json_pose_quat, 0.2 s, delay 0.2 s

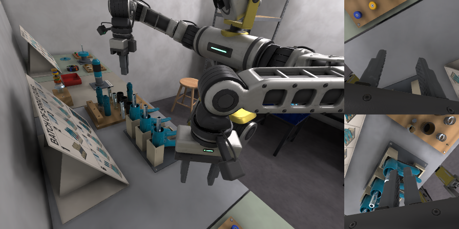R 417 -182 257, 0 0 -100, -71 -71 0, 8. L 469 290 184, 0 0 -100, 76 -65 0, 48. Base. Camera 672 426 497, -54 -63 -56, -80 60 8
{"right": {"position": [0.417, -0.182, 0.257], "rotation": [0.002, 0.924, -0.383, 0.000], "gripper": 0.008}, "left": {"position": [0.469, 0.290, 0.184], "rotation": [0.000, 0.908, 0.420, -0.001], "gripper": 0.048}, "base": [0.000, 0.000, 0.000]}

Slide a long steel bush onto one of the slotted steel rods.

{"right": {"position": [0.417, -0.203, 0.211], "rotation": [0.002, 0.925, -0.379, 0.000], "gripper": 0.026}}
